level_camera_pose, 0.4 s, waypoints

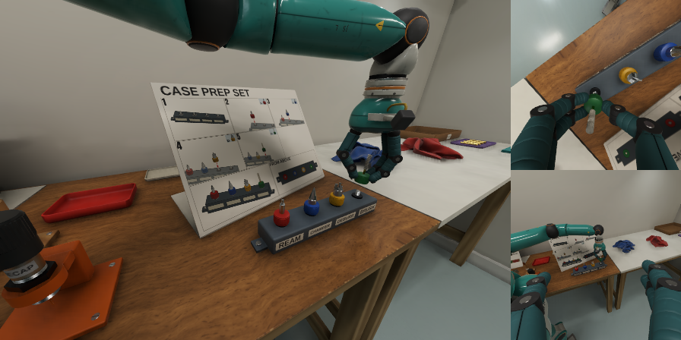R 298 -195 -126, -19 35 92, 98 4 19, 126, tips 0 -75 146, 12 74 147, -12 74 147. L 227 143 332, 0 100 0, -99 0 17, 17, tips 0 16 145, 12 -18 146, -12 -18 146. Head 41 22. Camera 235, 0 38 92, 100 0 0
R574451218481535592598504519126t500500500i500500500m500500500 L557536333500600500401500517017t500500500i500500500m500500500 E500500

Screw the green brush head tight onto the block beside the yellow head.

R574451219481535592598504519126 L556538333501600501402501517002t500484493i500513495m500515494
